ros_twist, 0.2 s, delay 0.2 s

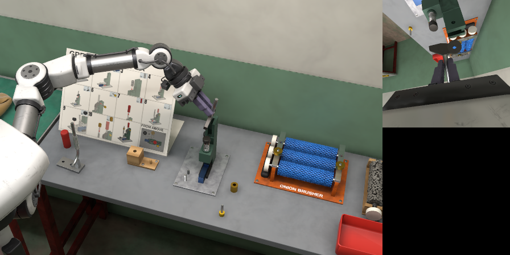R 833 -183 270, 18 -67 -72, 97 24 1, 11. Base. Camera -159 -794 1291, 60 41 -69, 57 -82 1

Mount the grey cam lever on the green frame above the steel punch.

twist: {linear: {x: 0.002, y: 0.001, z: -0.002}, angular: {x: -0.02, y: 0.00, z: 0.01}}
gripper: {position: 0.000}
cmd_vel: {linear: {x: 0.000, y: 0.000}, angular: {z: 0.00}}
